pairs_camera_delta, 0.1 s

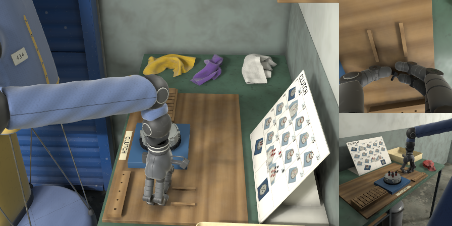R -23 247 1415, 4 83 56, -33 54 -78, 11, tips 0 -21 159, 15 8 160, -15 17 160. Base. Camera 1805, -3 -83 -56

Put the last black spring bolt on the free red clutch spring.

position x=+0 y=+0 z=+0 grip=-5 thumb thumb_x=+0 thumb_y=+5 thumb_z=-1 index index_x=+0 index_y=-1 index_z=-1 middle middle_x=+0 middle_y=-4 middle_z=+0 | base forward=+0 left=+0 turn_left=+0.0
